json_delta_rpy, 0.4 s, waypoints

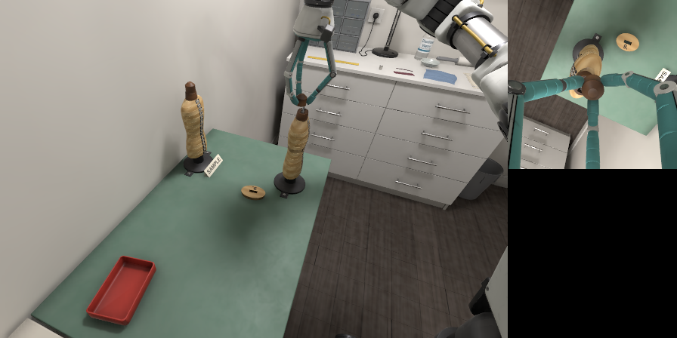R 424 -386 307, 0 0 -100, 99 -11 0, 23, tips 0 -18 199, 17 8 199, -14 9 200. Base. Camera 376 253 604, 18 -74 -65, -96 -28 5

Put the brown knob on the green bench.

{"arm": {"position": {"x": 36.4, "y": 77.9, "z": -62.9}, "rotation": {"roll": 0.2, "pitch": 0.0, "yaw": 0.5}, "grip": 0.04, "thumb": {"thumb_x": 0.0, "thumb_y": 7.1, "thumb_z": -1.9}, "index": {"index_x": -11.0, "index_y": -6.0, "index_z": -4.0}, "middle": {"middle_x": 8.0, "middle_y": -6.0, "middle_z": -3.0}}}
